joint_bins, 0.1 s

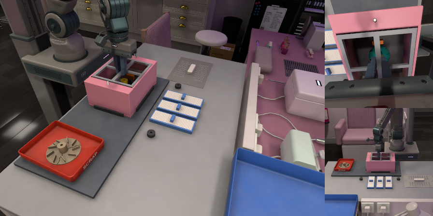R joints -2 17 -31 115 11 52 -124, 446 -176 989, -1 0 -100, -100 1 1, 11. Torso joints 498. Base. Camera 803 -760 1399, -24 72 -65, 94 35 5

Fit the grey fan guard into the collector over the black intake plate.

128 129 128 129 129 127 128 0 128 128 128 128
